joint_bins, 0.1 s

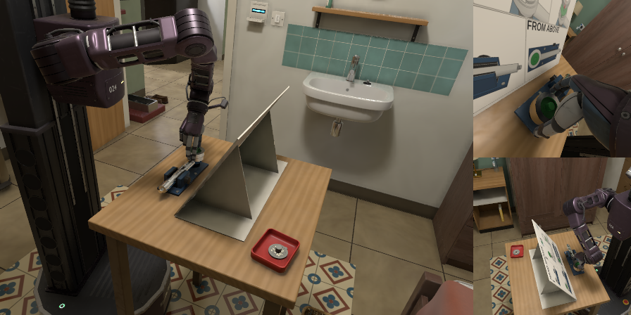R joints 109 -9 -131 105 -69 81 10, 358 -2 863, -1 0 -100, -6 -100 0, 71, tips 12 -2 104, 20 81 105, 5 81 105, -8 34 55, -18 33 50. Torso joints 632. Base. Camera 541 -871 1356, -5 87 -50, 99 11 9

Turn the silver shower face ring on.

129 130 129 145 99 128 114 224 128 128 128 128 128 128 128 128 128 128 128 128 128 128 128 128 128 128 128
